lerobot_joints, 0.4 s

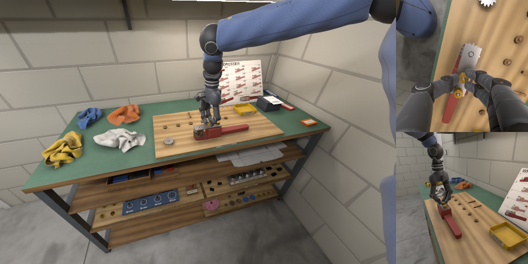R joints 126 29 -121 105 -71 26 139, 755 -146 107, 1 -1 -100, 92 39 1, 10, tips 0 -16 177, 15 15 177, -15 16 178. Torso joints 521. Camera 142 -14 511, 79 -9 -60, -12 -99 0
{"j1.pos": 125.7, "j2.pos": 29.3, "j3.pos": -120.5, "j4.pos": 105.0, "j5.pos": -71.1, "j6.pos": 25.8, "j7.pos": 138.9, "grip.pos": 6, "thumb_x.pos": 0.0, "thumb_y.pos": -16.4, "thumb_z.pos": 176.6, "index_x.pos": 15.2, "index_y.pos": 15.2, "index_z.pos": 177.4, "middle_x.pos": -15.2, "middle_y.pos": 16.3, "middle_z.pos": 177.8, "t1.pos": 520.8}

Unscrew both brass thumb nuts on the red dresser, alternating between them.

{"j1.pos": 127.8, "j2.pos": 28.0, "j3.pos": -124.1, "j4.pos": 104.9, "j5.pos": -67.9, "j6.pos": 27.4, "j7.pos": 96.9, "grip.pos": 0, "thumb_x.pos": 0.0, "thumb_y.pos": -11.7, "thumb_z.pos": 174.9, "index_x.pos": 15.2, "index_y.pos": 12.6, "index_z.pos": 176.6, "middle_x.pos": -15.2, "middle_y.pos": 12.8, "middle_z.pos": 176.8, "t1.pos": 520.4}
